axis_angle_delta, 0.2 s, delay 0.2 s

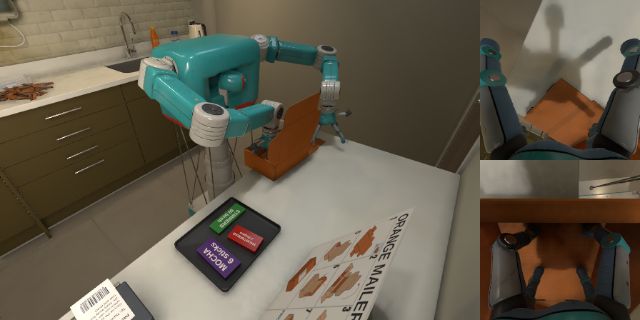R 353 -39 815, 1 1 -100, -65 76 0, 85, tips 0 -49 123, 51 0 122, 0 49 123, -48 0 123. L 443 248 833, 1 10 -100, 99 -16 -1, 126, tips 0 95 108, 95 0 109, 0 -95 109, -92 0 112. Base. Camera 795 -690 1377, -55 60 -58, 75 66 -3

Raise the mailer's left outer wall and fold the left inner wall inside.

right position: 0.0 -0.1 -0.7; rotation: -0.68 -0.67 -0.32 0.4; gripper: 8.7; thumb: 0.0 0.0 0.0; index: -0.3 0.0 0.2; middle: 0.0 0.1 0.1; ring: -0.2 0.0 0.0
left position: -0.5 -0.4 -0.2; rotation: 0.15 -0.24 0.96 0.9; thumb: 0.0 0.1 0.0; index: 0.0 0.0 0.0; middle: 0.0 -0.1 -0.1; ring: -0.3 0.0 -0.4
